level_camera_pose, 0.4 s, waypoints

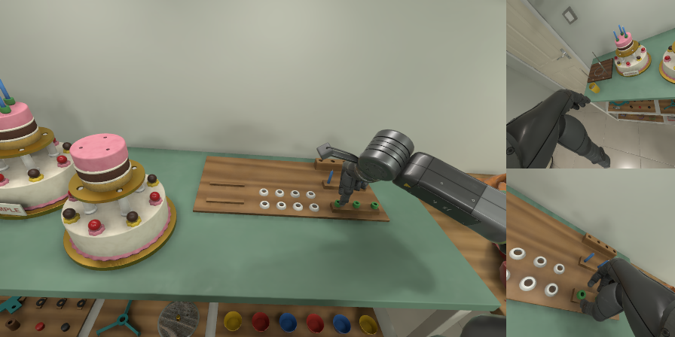R 266 417 473, 0 100 0, 25 0 97, 15, tips 15 25 124, 15 68 125, 6 43 74, -10 40 66, -21 39 60. L -532 120 25, 0 100 0, 57 0 -82, 96, tips 15 12 123, 21 -106 124, 4 -106 125, -13 -107 122, -28 -104 102. Base. Head -35 30. Camera 476, 5 59 80, 100 -8 0
R567604368500600500525500597015t500500500i500500500m500500500r500500500l500500500 L367530256500600500557500418096t500500500i500500500m500500500r500500500l500500500 B500500500 E500500

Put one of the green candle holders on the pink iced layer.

R566604368500600500525500597016
